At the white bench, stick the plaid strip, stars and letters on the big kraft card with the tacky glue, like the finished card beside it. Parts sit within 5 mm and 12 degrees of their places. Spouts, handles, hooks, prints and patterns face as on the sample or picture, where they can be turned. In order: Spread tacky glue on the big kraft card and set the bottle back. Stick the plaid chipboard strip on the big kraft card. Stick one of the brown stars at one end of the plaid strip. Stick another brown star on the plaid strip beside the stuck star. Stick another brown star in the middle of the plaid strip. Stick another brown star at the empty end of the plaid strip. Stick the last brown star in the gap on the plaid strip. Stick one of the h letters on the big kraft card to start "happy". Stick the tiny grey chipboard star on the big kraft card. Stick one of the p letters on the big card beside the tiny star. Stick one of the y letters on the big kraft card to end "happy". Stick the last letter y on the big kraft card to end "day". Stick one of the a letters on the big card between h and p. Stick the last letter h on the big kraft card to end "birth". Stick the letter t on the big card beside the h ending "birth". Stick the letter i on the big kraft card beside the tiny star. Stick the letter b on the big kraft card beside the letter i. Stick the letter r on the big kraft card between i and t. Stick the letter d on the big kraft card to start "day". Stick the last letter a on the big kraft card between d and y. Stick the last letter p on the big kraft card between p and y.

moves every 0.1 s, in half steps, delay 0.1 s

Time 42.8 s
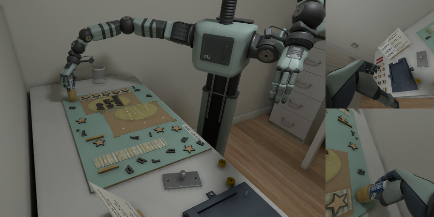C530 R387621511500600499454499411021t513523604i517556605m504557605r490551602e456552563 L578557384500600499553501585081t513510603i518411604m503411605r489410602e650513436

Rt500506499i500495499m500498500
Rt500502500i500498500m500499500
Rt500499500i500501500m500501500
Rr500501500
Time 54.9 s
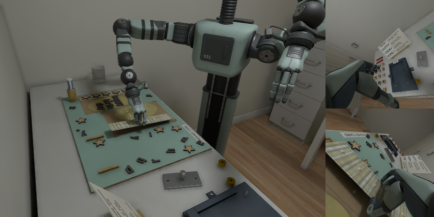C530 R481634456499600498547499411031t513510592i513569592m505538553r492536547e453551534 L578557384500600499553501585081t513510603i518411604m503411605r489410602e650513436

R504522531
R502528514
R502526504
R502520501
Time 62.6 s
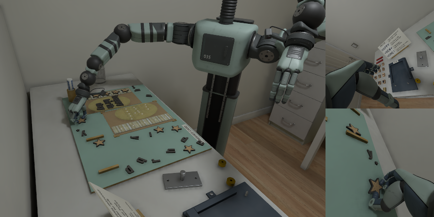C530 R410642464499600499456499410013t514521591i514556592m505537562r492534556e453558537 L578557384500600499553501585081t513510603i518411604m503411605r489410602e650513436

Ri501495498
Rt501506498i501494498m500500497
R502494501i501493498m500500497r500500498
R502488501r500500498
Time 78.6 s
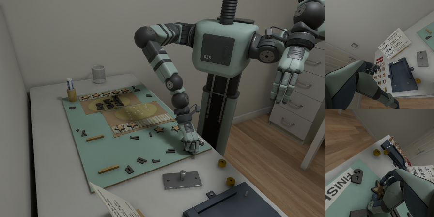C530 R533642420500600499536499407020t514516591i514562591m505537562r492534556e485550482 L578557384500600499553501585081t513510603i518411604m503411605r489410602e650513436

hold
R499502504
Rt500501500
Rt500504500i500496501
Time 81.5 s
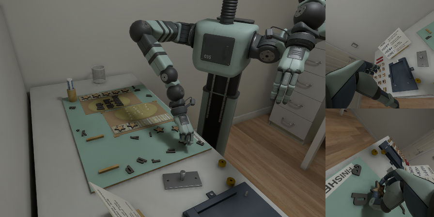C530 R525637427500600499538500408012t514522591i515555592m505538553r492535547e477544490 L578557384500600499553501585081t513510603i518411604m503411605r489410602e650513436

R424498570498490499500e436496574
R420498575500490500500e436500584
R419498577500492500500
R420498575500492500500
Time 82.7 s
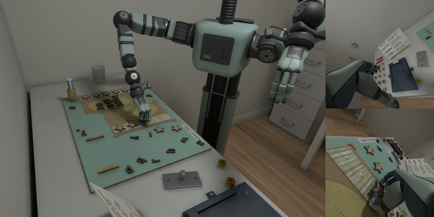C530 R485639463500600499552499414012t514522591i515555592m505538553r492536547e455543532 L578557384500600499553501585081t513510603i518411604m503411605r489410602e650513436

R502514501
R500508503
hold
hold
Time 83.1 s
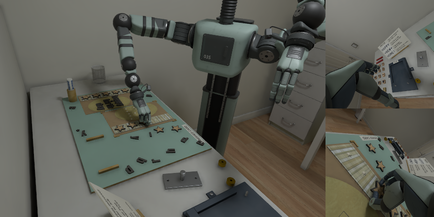C530 R485641463500600499552499414012t514522591i515555592m505538553r492536547e454545532 L578557384500600499553501585081t513510603i518411604m503411605r489410602e650513436

Ri501494498r500501500
R502500501t500502499i500497499
Rt500499500i500501500r500499500
Rr500499500
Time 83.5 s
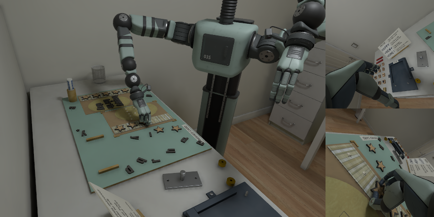C530 R485641463500600500552500414012t514522591i514555592m505538553r492536547e454545532 L578557384500600499553501585081t513510603i518411604m503411605r489410602e650513436

Rt500499500i500501500
Rt500499500i500501500
Rt500497500i500502500
Rt499494501i499505500
Rt499496500i499505500
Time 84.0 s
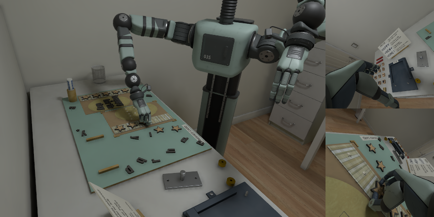C530 R485641463500600500552500414017t514518591i514558591m505538553r492535547e454545531 L578557384500600499553501585081t513510603i518411604m503411605r489410602e650513436

Ri499505500
hold
R502492501t501501500
R502480501t500501500
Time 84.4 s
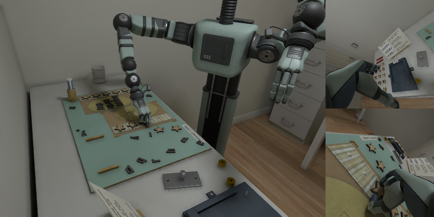C530 R485641463500600500552500414022t513516591i514563591m505538553r492535547e454544532 L578557384500600499553501585081t513510603i518411604m503411605r489410602e650513436

R513476490500498500500i500499500m500499503r500499503
R529482475500496500500m500499506r500499504
R545488461500496500500m500499507r500499505
R552492454498496499500i500499500m500500505r500499505
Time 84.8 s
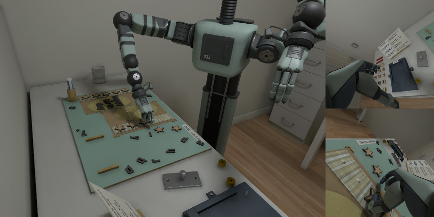C530 R489637459500600500553500415020t513517591i514562591m505537557r492534550e455542529 L578557384500600499553501585081t513510603i518411604m503411605r489410602e650513436

R547496458498496499500m500500504r500500504
R537498468499496502500r500500503
R526498479
R517498488m500500501
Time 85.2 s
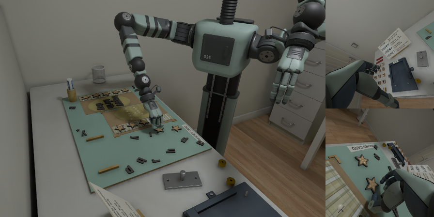C530 R499637450500600499556499417019t513517591i514561591m505536562r492534555e459542517 L578557384500600499553501585081t513510603i518411604m503411605r489410602e650513436

R509498494
R503498500
hold
hold
R500508503t500499500i500501500
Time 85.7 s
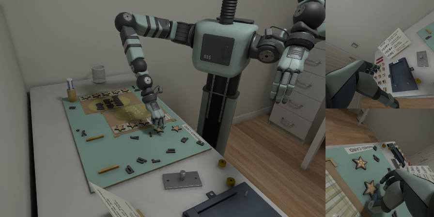C530 R500637449500600499556499417019t513517591i514561591m505536562r492534555e460542515 L578557384500600499553501585081t513510603i518411604m503411605r489410602e650513436

R500520503
R499524502
R500520500
R502516501
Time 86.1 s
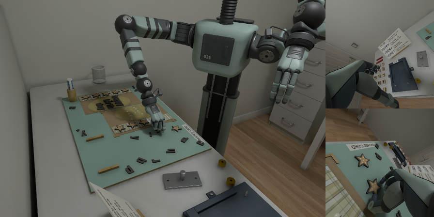C530 R500641449500600499556499417020t513516591i514562591m505536562r492534555e460545513 L578557384500600499553501585081t513510603i518411604m503411605r489410602e650513436

R500510503500498500500
R500504503
hold
hold
R500502503t501502500i500499501
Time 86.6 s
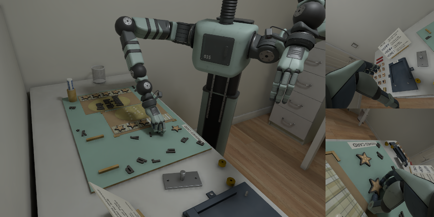C530 R500642449500600499556499417020t513516591i514562591m505536562r492534555e460545513 L578557384500600499553501585081t513510603i518411604m503411605r489410602e650513436

Rt501505500i501495501
hold
Ri500495500
Rt500502500i500495500
Rt500502500i500495500
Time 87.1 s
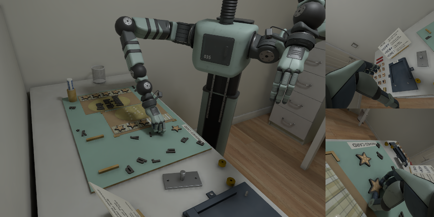C530 R500642449500600499556499417014t514521591i514558591m505536562r492534555e460545513 L578557384500600499553501585081t513510603i518411604m503411605r489410602e650513436

Rt500498500i500499500
Rt500501499i500498499m500500499
Rt500504498i501496498m500500497r500500498
Rt500505498i501495498
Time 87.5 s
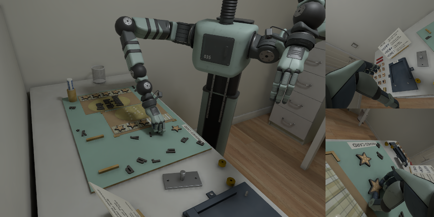C530 R500643449500600499556499417013t514521590i514556591m505536562r492534555e460545513 L578557384500600499553501585081t513510603i518411604m503411605r489410602e650513436

Rm500500497r500500497
R500496503t500506498i501493498m500500497
R500488503r500500498
R500478503m500500497r500500498
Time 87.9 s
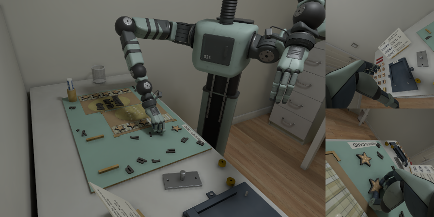C530 R500642449500600499556499417012t514522591i515556591m505537558r492534552e460545513 L578557384500600499553501585081t513510603i518411604m503411605r489410602e650513436

R500474503e497490510
R500476503m500500497r500500498
R502482501
R500490500r500501498
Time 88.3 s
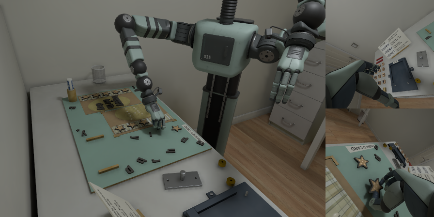C530 R500637449500600499556499417012t514522591i514556592m505537555r492534550e460542515 L578557384500600499553501585081t513510603i518411604m503411605r489410602e650513436

Rm500501499
hold
hold
R505500519500490500500m500501499r500501499
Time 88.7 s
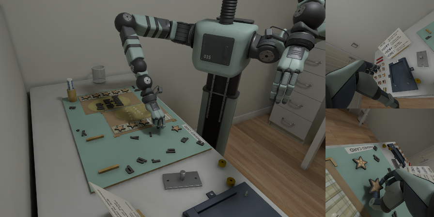C530 R500637449500600499556499417012t514522591i514556592m505537553r492535548e460542515 L578557384500600499553501585081t513510603i518411604m503411605r489410602e650513436

R511498538500480500500
R516496558500468500500
R521496571500458500500
R522498577500454500500
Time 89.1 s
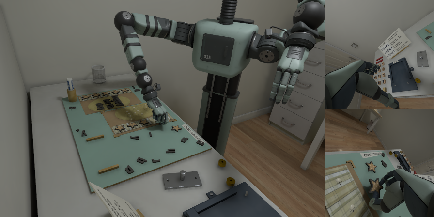C530 R504636460500600499574500433013t514522591i514556592m505538552r492536547e458540520 L578557384500600499553501585081t513510603i518411604m503411605r489410602e650513436

R521498574500456500500
R518504559501466498500
R513510540501476498500e496506505
R507514520500488500500
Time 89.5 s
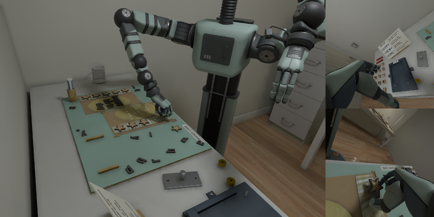C530 R508637473500600499589499454013t514522591i514556592m505538552r492536547e457539523 L578557384500600499553501585081t513510603i518411604m503411605r489410602e650513436

R503518510500496500500
R502518504
R500514503
hold
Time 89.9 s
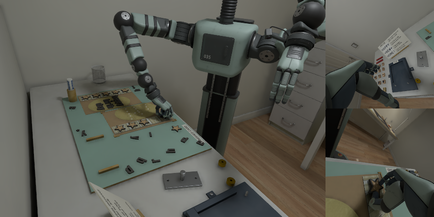C530 R508641474500600499590499456013t514522591i514556592m505538552r492536547e457542522 L578557384500600499553501585081t513510603i518411604m503411605r489410602e650513436

hold
hold
Rt500503499i500496499
Rt499500500i500499500
Rt500499500i500501500
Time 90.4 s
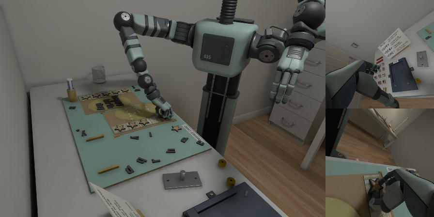C530 R508641474500600499590499456013t514521591i514556592m505538552r492536547e457542522 L578557384500600499553501585081t513510603i518411604m503411605r489410602e650513436

hold
Rt500498500i500502500
Rt500498500
Rt500496500i500504500
Rt500498500m500499504r500499504
Rm500500505r500498505
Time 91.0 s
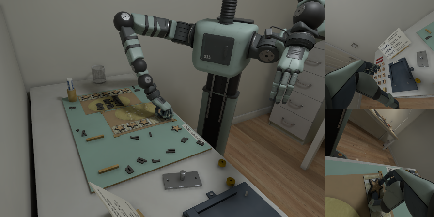C530 R508641474500600499590499456018t514518591i514559592m505538553r492536547e457542522 L578557384500600499553501585081t513510603i518411604m503411605r489410602e650513436

Rm500500505r500498505
R502494501m500500505r500499504
R502484501m500499504r500500503
R506480492m500499504
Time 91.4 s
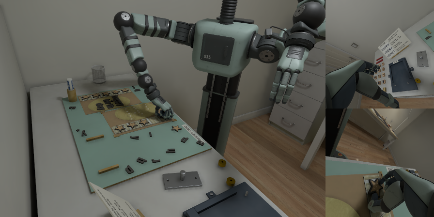C530 R508641474500600499590499456019t514517591i514561592m505538559r492533553e457541522 L578557384500600499553501585081t513510603i518411604m503411605r489410602e650513436

R514480478500498500500
R523486460r500500501
R534492443500498500500
R538496436500496500500
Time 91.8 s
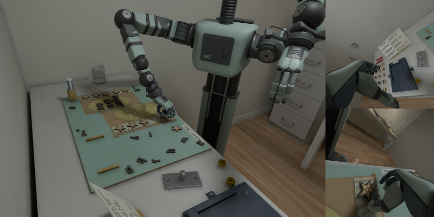C530 R510637469500600499590499457019t514517591i514561592m505537562r492534555e459539518 L578557384500600499553501585081t513510603i518411604m503411605r489410602e650513436

R536498442
R530498455
R521498469499498502500
R514498478
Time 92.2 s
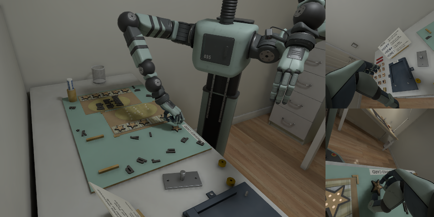C530 R519637455500600500591500459019t514517591i514561592m505537562r492534555e466540503 L578557383500600499553501585081t513510603i518411604m503411605r489410602e650513436

R509498484
R506498492
hold
hold
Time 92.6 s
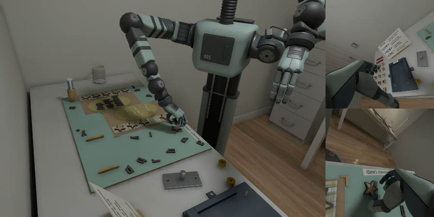C530 R521636452500600499591500459019t514517591i514561592m505537562r492534555e468540501 L578557384500600499553501585081t513510603i518411604m503411605r489410602e650513436

hold
R499510502t499499500i499501500
R499520502
R500524503t500499500e499526494
